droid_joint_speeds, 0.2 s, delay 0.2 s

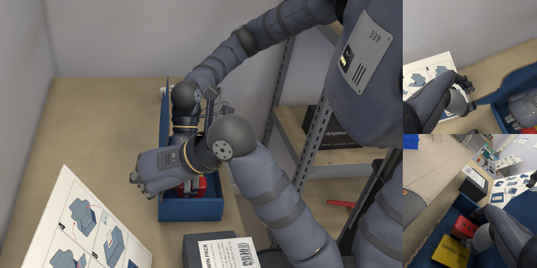R joints 38 34 -67 101 70 -57 -40, 406 -36 50, 1 0 -100, -3 100 0, 33, tips 15 21 124, 24 70 125, 7 70 125, -10 43 56, -22 42 50. L joints 13 14 -19 127 18 -91 41, 475 94 205, 2 -38 -92, -100 -6 0, 22, tips 15 -28 124, 24 -65 125, 6 -66 126, -10 -40 66, -21 -39 60. Torso joints 792. Base. Camera 457 594 723, -9 -78 -63, -100 4 8

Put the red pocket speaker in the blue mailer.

[0.00, -0.01, 0.00, -0.01, 0.00, 0.00, 0.00, 0.80, 0.000, 0.000, 0.000, 0.000, 0.000, 0.000, 0.000, 0.000, 0.000, 0.000, 0.000, 0.000, 0.000, 0.000, 0.000, 0.00, 0.00, 0.00, 0.00, 0.00, 0.00, 0.00, 0.77, 0.000, 0.000, 0.000, 0.000, 0.000, 0.000, 0.000, 0.000, 0.000, 0.000, 0.000, 0.000, 0.000, 0.000, 0.000, 0.000, 0.000, 0.000, 0.00]
